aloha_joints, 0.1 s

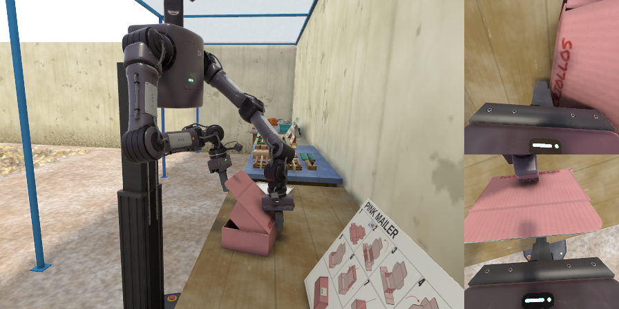R joints 13 27 -87 116 55 -90 35, 272 -20 185, 25 -1 -97, -4 -100 0, 0. L joints 51 2 -92 48 -53 -31 34, 480 -9 56, 13 0 -99, -99 4 -13, 0. Torso joints 939. Base. Camera 587 -1016 520, -28 94 -19, 96 29 2
[0.887, 0.031, -1.598, 0.836, -0.918, -0.539, 0.590, 0.00, 0.236, 0.468, -1.516, 2.031, 0.951, -1.574, 0.613, 0.00, 0.939, 0.000, 0.000, 0.000]

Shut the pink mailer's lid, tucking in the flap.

[0.884, 0.038, -1.603, 0.850, -0.909, -0.545, 0.591, 0.00, 0.233, 0.469, -1.514, 2.031, 0.953, -1.566, 0.610, 0.00, 0.939, 0.000, 0.000, 0.000]
